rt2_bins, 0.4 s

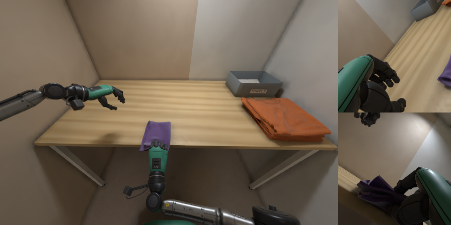R 447 64 25, 87 1 -49, 49 1 87, 5, tips 16 36 124, 22 56 127, 10 55 127, -13 48 121, -27 49 109. L 568 241 181, 30 -24 -93, -70 60 -38, 30, tips 15 -24 124, 21 -70 125, 4 -69 125, -12 -70 122, -28 -71 109. Base. Head 0 34. Camera 142 0 505, 75 0 -66, 0 -100 0

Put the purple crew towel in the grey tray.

0 130 127 151 127 148 128 255 128 128 128 128 128 128 128 128 128 128 128 128 128 128 128 128 128 128 128 128 128 175 128 128 128 128 128 128 128 128 128 128 128 128 128 128 128 128 128 128 128 128
